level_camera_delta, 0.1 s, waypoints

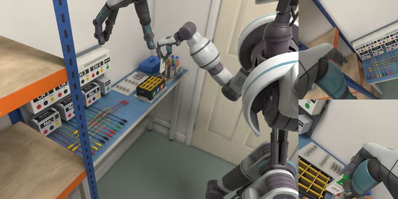R 116 613 1343, -4 98 19, -85 -14 51, 11, tips 21 42 153, 30 72 155, 6 73 154. L -54 234 617, 0 100 0, 96 0 -28, 119, tips 21 14 152, 30 -130 154, 6 -130 154. Base. Camera 1651, 2 58 81, 100 -4 0

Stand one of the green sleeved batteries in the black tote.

R446503416500500500489t502520493i500486495m500495497 L500500500500500500500t500500500m500500500 B500500500
